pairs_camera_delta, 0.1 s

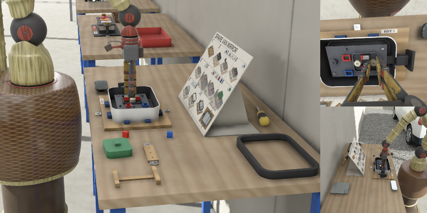R -110 -62 1936, 0 94 33, -16 -33 93, 17. Base. Camera 658, 1 -94 -33

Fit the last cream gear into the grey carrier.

position x=+0 y=+4 z=+1 rotation rx=-0.1 ry=+0.0 rz=-0.1 grip=-9
